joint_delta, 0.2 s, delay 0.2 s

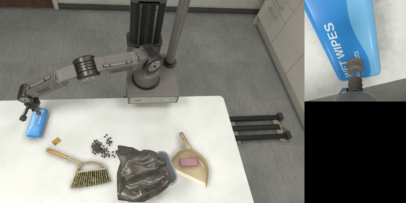R joints 62 69 -27 62 31 55 -85, 205 -596 43, 0 0 -100, -11 -99 0, 0. Torso joints 493. Camera 887 -152 1266, -52 13 -85, 9 99 10

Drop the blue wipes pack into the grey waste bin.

R463397488587479519508500
